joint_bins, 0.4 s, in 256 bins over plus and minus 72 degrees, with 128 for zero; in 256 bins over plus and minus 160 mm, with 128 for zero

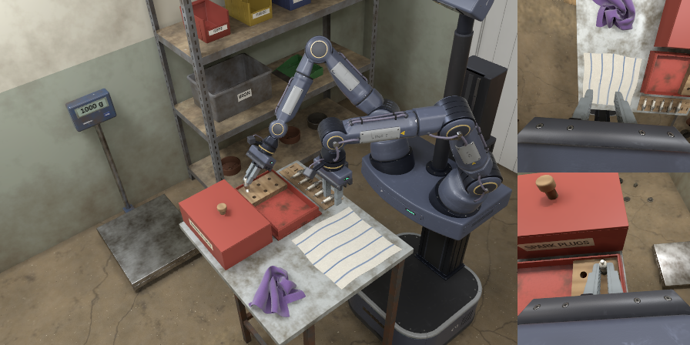R joints 52 32 25 108 4 -4 -49, 535 -413 82, 70 1 -71, 1 -100 0, 10. L joints -30 38 -2 62 -17 90 30, 514 37 309, 0 0 -100, 0 -100 0, 36. Torso joints 499. Base. Camera 1198 813 1301, -38 -66 -65, -82 57 -9

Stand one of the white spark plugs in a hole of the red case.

129 131 129 128 127 126 128 0 128 128 128 128 128 128 128 83 128 128 128 128
